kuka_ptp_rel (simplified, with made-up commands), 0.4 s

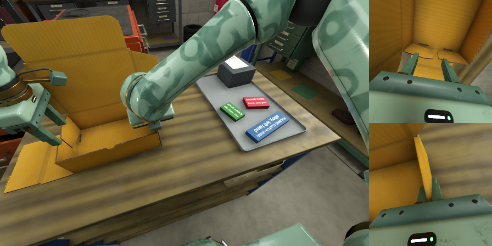R joints 134 8 -121 111 95 -71 124, 533 -4 31, 48 3 -88, 7 -100 0, 9. L joints 108 51 -80 109 135 -123 13, 524 244 83, 4 0 -100, -100 -5 -4, 58. Torso joints 173. Base. Head -16 50. Camera 217 -21 380, 62 -18 -76, -27 -96 0

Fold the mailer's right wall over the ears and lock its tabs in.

R: PTP_REL {A1 0.05, A2 0.09, A3 -0.15, A4 0.20, A5 -0.26, A6 -0.05, A7 0.56}
R: GRIP(23.6)
L: PTP_REL {A1 -0.04, A2 0.03, A3 0.03, A4 -0.03, A5 -0.02, A6 0.02, A7 -0.07}
L: GRIP(58.6)
